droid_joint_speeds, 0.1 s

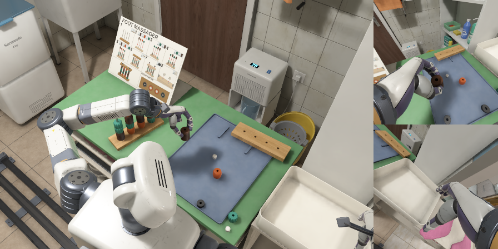R joints -33 69 76 117 86 -97 7, 354 -518 272, 0 0 -100, 100 0 0, 96, tips 15 -12 123, 21 106 124, 4 106 125, -13 107 122, -28 104 102. L joints 69 58 -59 122 75 -62 60, 502 118 206, -10 -49 -87, -98 21 -1, 28, tips 15 -25 124, 23 -67 125, 6 -69 125, -10 -43 56, -22 -42 51. Torso joints 673. Base. Camera -203 -269 1186, 57 31 -76, 48 -88 0

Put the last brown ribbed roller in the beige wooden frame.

[0.00, 0.00, 0.00, 0.00, 0.00, 0.00, 0.00, 0.00, 0.000, 0.000, 0.000, 0.000, 0.000, 0.000, 0.000, 0.000, 0.000, 0.000, 0.000, 0.000, 0.000, 0.000, 0.000, -0.10, 0.62, 0.27, -0.09, 0.70, 0.08, -0.71, 0.85, 0.000, 0.000, 0.000, 0.000, 0.000, 0.000, 0.000, 0.000, 0.000, 0.000, 0.000, 0.000, 0.000, 0.000, 0.000, 0.000, 0.000, 0.000, 0.00]
